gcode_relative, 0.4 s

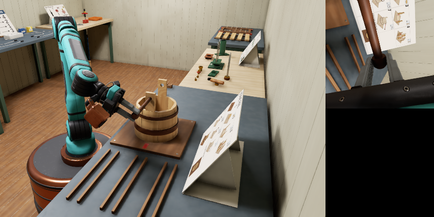R 651 -310 1026, 89 11 -44, 43 6 90, 27. Base. Camera 1103 -1052 1489, -37 81 -45, 91 42 2

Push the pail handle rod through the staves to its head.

G91 G1 X-4.3 Y35.5 Z0.8 A0.0 B0.0 C0.0 S0.4
